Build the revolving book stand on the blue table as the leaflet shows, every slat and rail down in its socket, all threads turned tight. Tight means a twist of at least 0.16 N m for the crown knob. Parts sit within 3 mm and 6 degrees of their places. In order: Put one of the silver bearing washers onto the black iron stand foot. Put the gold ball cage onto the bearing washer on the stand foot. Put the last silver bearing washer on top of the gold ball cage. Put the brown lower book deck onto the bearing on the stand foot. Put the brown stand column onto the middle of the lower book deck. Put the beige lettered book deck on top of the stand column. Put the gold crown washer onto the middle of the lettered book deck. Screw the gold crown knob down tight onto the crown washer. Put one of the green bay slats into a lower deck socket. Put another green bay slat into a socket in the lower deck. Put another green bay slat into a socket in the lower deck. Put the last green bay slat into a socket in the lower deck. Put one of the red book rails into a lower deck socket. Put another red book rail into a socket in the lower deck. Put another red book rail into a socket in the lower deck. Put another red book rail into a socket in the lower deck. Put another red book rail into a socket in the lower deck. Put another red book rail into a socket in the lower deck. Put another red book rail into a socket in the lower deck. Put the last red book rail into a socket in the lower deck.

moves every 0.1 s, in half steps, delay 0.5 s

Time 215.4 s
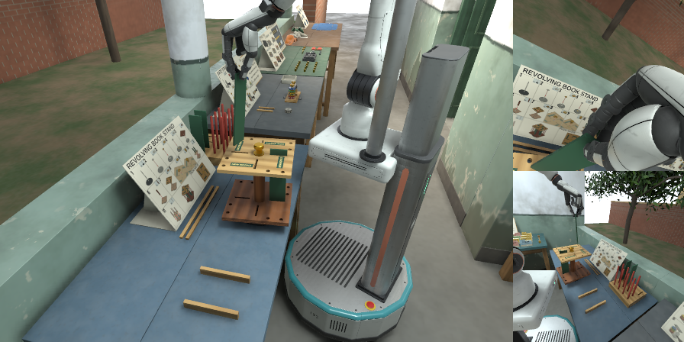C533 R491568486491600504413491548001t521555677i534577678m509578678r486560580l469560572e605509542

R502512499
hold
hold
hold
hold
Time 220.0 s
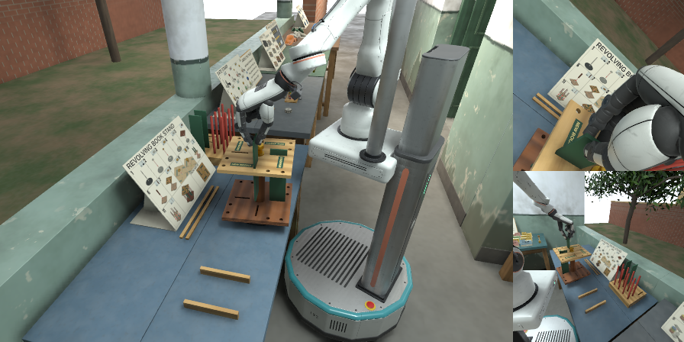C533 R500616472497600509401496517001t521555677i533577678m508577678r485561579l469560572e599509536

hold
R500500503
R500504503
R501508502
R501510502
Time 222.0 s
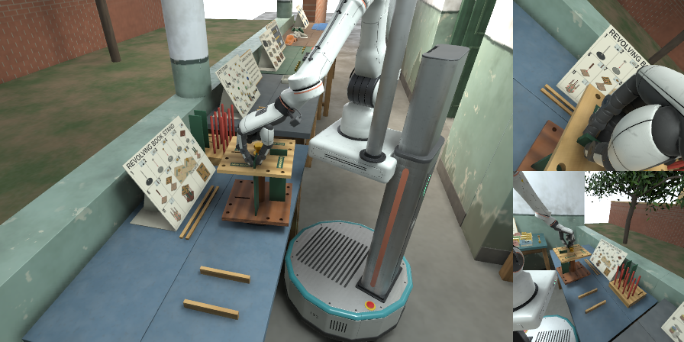C533 R500632472497600508401495516001t520555677i533577678m508577678r485561579l469560572e593510530

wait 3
Rt501513496i499493498m500494497
Rt500504499i500498499m500498499
Rt500499500i500501500m500501500
Rt500499500i500501500m500501500
Rt500498500i499502500m500502500
Rt500498500i500502500m500502500
Rt501494500i500507500m500506500r500499502l500499502
Rt501489500i501509500m500509500r500498506l500499504
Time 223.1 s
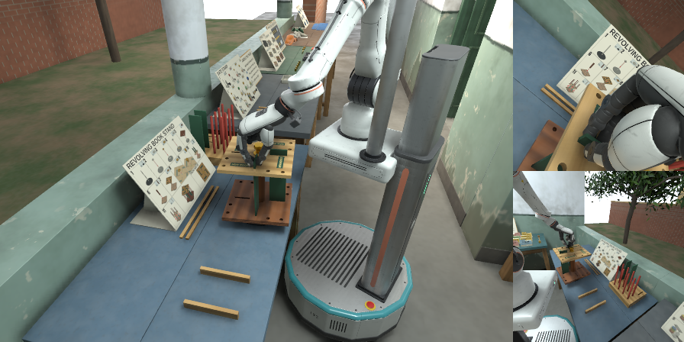C533 R501633472497600508401495516002t520554677i533577678m509578678r485561579l469560572e593510529

Rt501489500r500498505l501497508
Rt501491499r500498509l501498505
Rr500500506l502496505
Rr500500505l501498504
Rt501500501r500500503l501498504
Rt500503501r500500503
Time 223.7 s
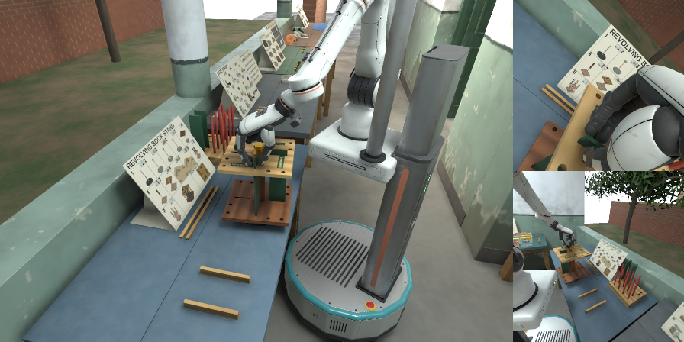C533 R500633472497600508401495516019t521546677i533586678m509587678r486559583l468559575e593510529

R500494503t500504501r500499502l501501502
R501486504t500505500r500499502
R503478503t500503500
R501466502t500501500l500500501
R500456500
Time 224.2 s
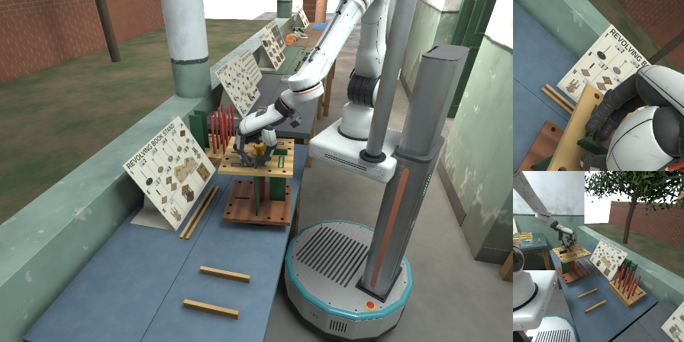C533 R501633472497600508401495516027t522540676i533588678m509589678r486558591l470555583e593510529

R501454502
R501460502
R500476503
hold
hold
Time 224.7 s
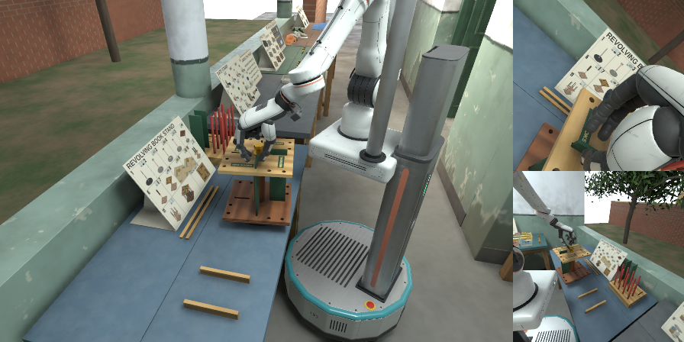C533 R501627472496600508401495516023t522545677i533588678m509589678r486557594l470555585e595510532

R501500502
B498505500
B492516500
B486530500
B481541500
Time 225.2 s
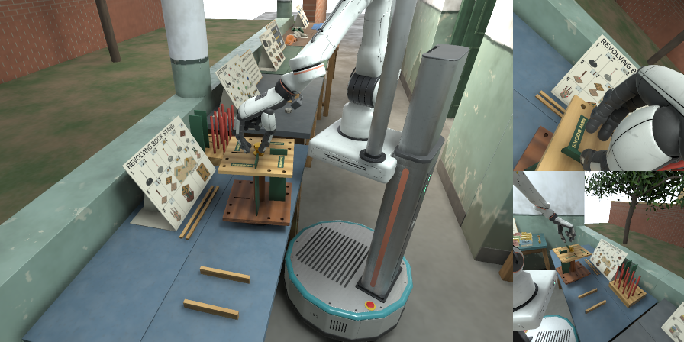C533 R500620472497600508401495516023t522545677i533588678m509589678r486557594l470555585e598509535

B480544500
B482538500
B487527500
B494513500
hold
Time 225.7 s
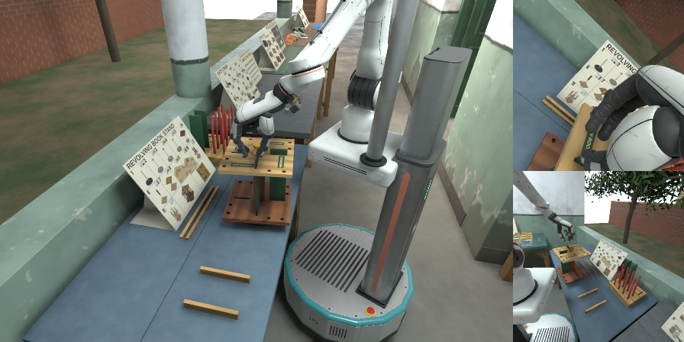C533 R498620463496600508401495516023t522545677i533588678m509589678r486557594l470555585e596509527

hold
hold
hold
hold
hold
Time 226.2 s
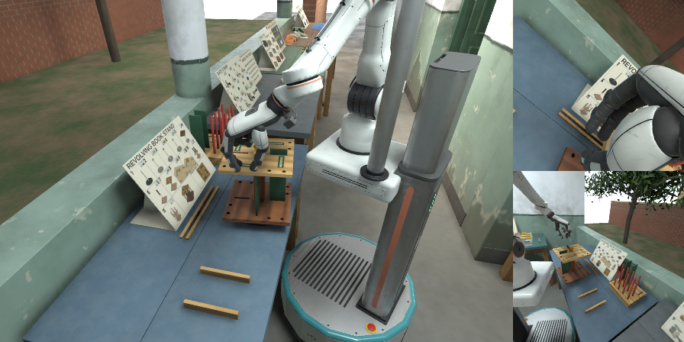C533 R494620446497600509401495516023t522545677i533588678m509589678r486557594l470555585e591509509

hold
R492500525500506500500t499499500i500501500
R480504551500514500500
R468506580499524498500
R460508602499532498500
R455508617498536501500
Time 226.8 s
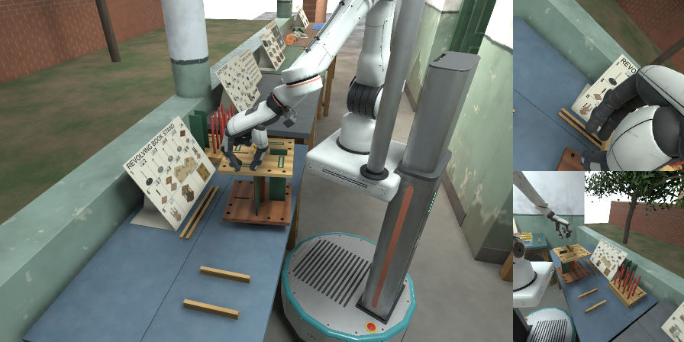C533 R494620447497600508401495516023t522545677i533588678m509589678r486557594l470555585e591509509

R450510624501538502500
R450510624501538502500
R450510624501538502500
R451508625503538500500
R451510625503538500500
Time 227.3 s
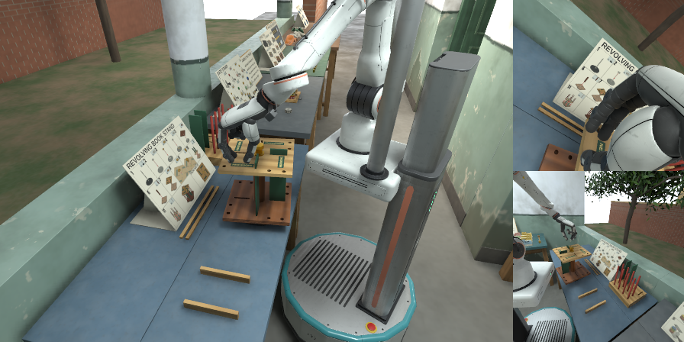C533 R488622462499600507405497532024t521544677i533589678m509589678r486557594l470555585e591509510

R451510625504538502500
R450510626504538502500
R451510625503538503500
R451510625503538503500
R451508625503538500500
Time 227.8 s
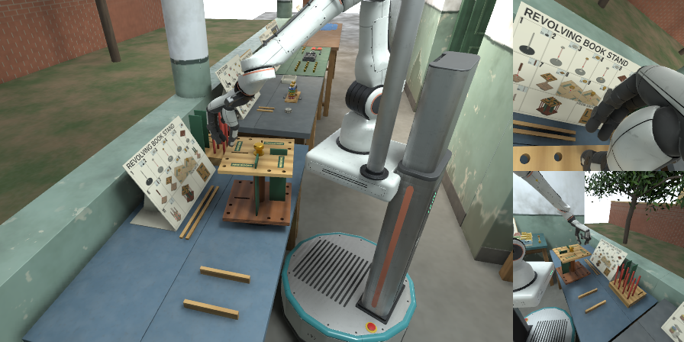C533 R474625496503600505423499564024t521544677i533589678m509589678r486557594l470555585e584510510

R451510625503538500500
R451510625504540502500
R453510624504538502500
R451510625503538500500
R451510625501538502500
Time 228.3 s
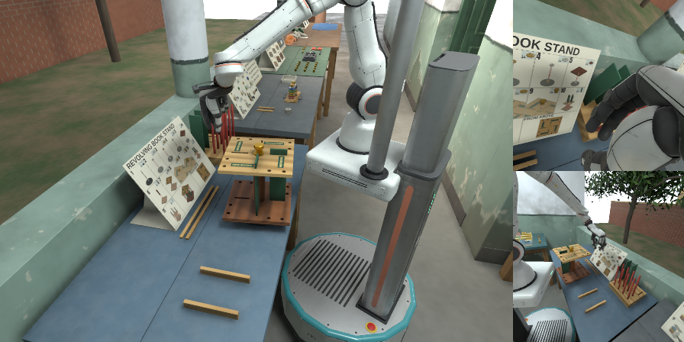C533 R460628530505600503450499586024t521544677i533589678m509589678r486557594l470555585e569514513

R453510621501536502500
R455510617503536500500
R460514605503532500500
R464516593501528502500
R472522579503522503500
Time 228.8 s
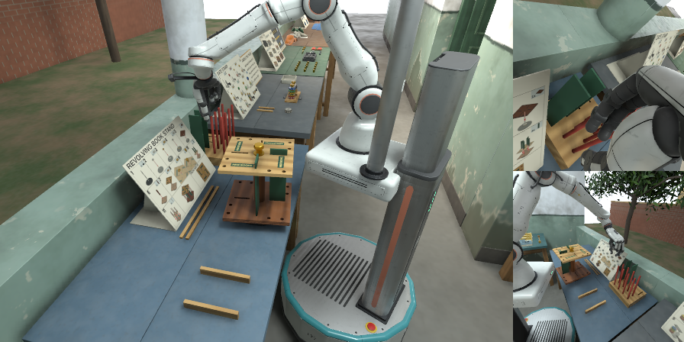C533 R447631564507600501484500599024t521544677i533589678m509589678r486557594l470555585e547525521

R478534558503516503500
R489538533501510502500
R496532514
R501518502
hold
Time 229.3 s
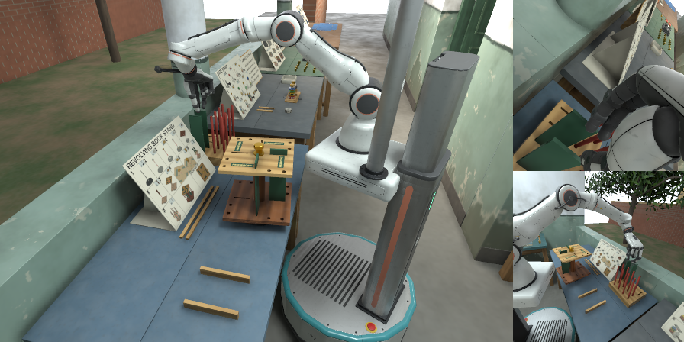C533 R435634594508600498516501599024t521544677i533589678m509589678r486557594l470555585e527547535

hold
hold
hold
hold
hold
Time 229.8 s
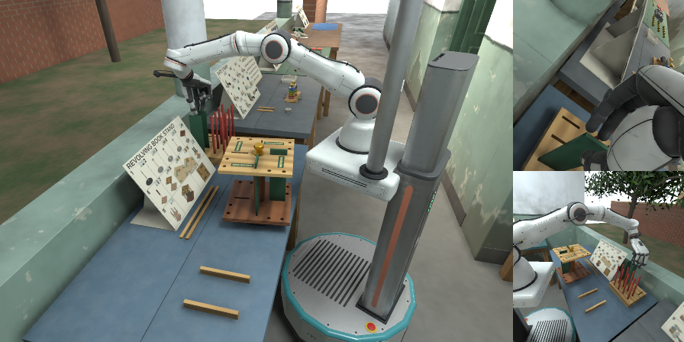C533 R431643602507600497525501597024t521544677i533589678m509589678r486557594l470555585e521560540

R504496499
hold
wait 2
R504500505t500503500i500496500m500497500
R505500506t500506500i500494500m500494500
R504500505i500494500
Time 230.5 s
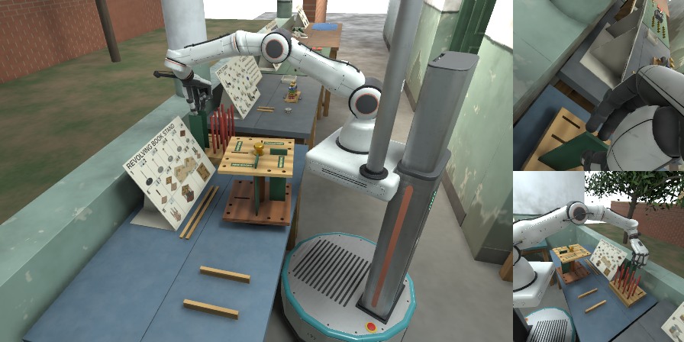C533 R431643602507600498525500597024t521544677i533589678m509589678r486557594l470555585e521559540

Rt500505500i500494500m500494500
Rt500505500i500494500m500494500
Rt500505500i500494500m500494500
Rt500505500i500494500m500494500
Rt500501499m500498499
Rt501507497i499496498m500497498r500500498l501500499
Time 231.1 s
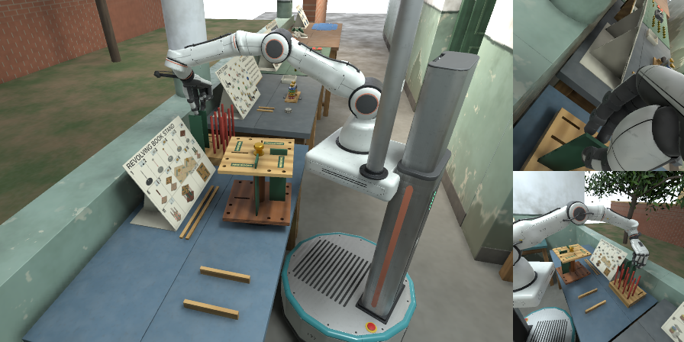C533 R432643603507600498525501597013t521549677i534583678m509583678r486557594l470555585e521559540

Rt502515495i498494497m500494496r500500496l501500496
Rt502521493i498493496m499492496r500500496
Rt502519494r500500496l501501496
Ri498491497m499492496r500500496l501501496
Rr500500496
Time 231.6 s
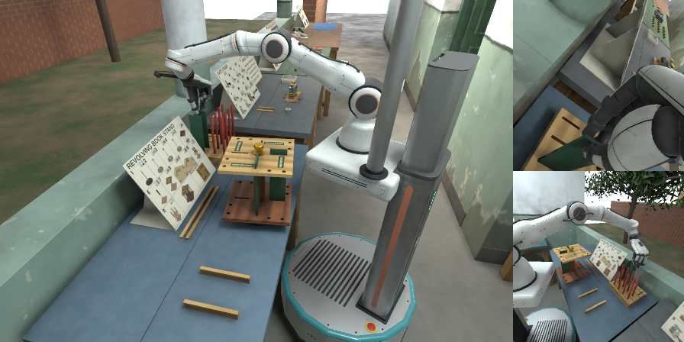C533 R432643603507600498525500597004t521552677i534576679m509577678r486557594l470555585e521559540

R503494500r500501496l501501497
R503478500r500501496l500501497
R503460500
R503444500r500501496l500501497
R504436499
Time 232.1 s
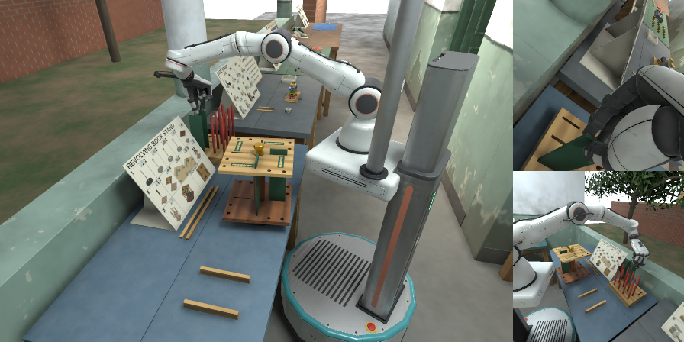C533 R432643603507600498525500597001t521555676i533577678m508577678r486557588l470556579e521559540

R507416496503500500500
R511396491504500502500r499502498l500501498
R518380485505500506500
R523376481506500508500
R526372475508500506500i498491496r500502499
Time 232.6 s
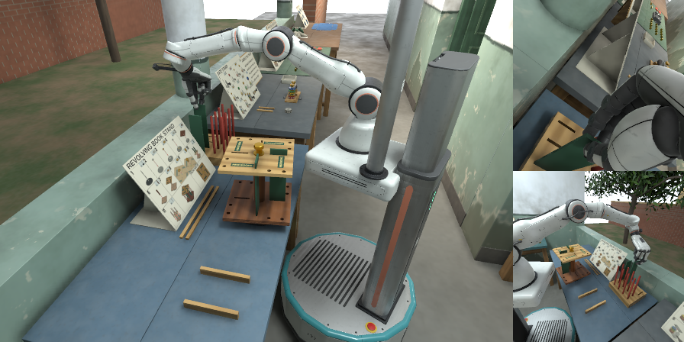C533 R431634603506600498525500597001t521555676i533577678m509577678r486558582l470558574e522557540

R528376468507500505500
R532386452505500503500
R541396434504500502500
R547414413503500500500
R549434401
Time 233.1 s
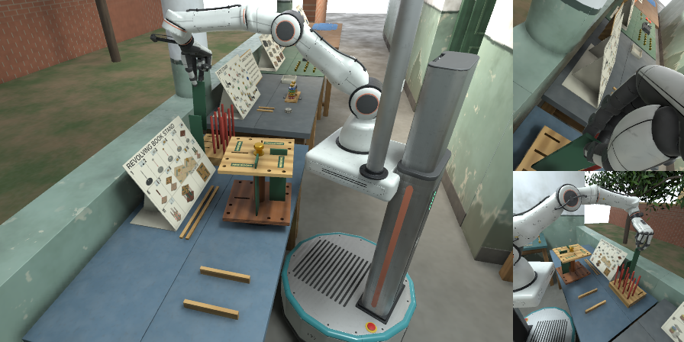C533 R435604599501600503525497597001t521555676i533577678m509577678r486560580l469559572e529545536

R552454388
R554468384500500497500
R554480381
R553486380
R553492380
